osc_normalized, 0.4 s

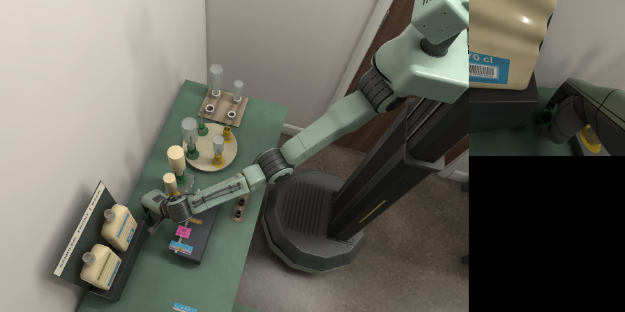R 726 407 23, 11 16 -98, 82 -58 0, 18, tips 19 30 149, 20 82 150, 8 52 89, -14 48 80. Base. Camera 375 775 1361, 7 -46 -88, -97 -25 5

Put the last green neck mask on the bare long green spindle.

[0.001, 0.003, 0.000, -0.001, 0.000, 0.015, 0.98, 0.008, 0.065, -0.017, 0.010, -0.064, -0.016, 0.002, 0.002, -0.018, 0.000, 0.001, -0.018, 0.000, 0.000, 0.000]
